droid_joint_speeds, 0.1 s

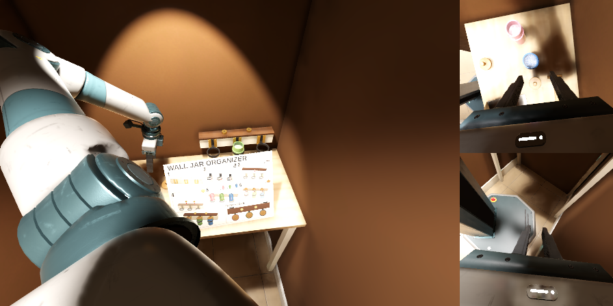R joints -25 41 -39 101 -131 28 -63, 188 -175 701, 18 56 -81, 98 -17 10, 30. L joints 25 99 -73 100 82 -55 153, 236 732 978, -21 15 -97, 58 81 0, 71. Torso joints 924. Base. Head 48 46. Camera 105 62 1651, 46 52 -72, 75 -66 0

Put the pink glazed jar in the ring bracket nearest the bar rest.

[0.00, 0.01, 0.00, 0.01, 0.00, 0.00, 0.00, 0.76, -0.07, 0.12, -0.45, -0.23, 0.47, 0.38, 0.26, 0.44, -0.004, 0.000, 0.000, 0.00, 0.00, 0.00]
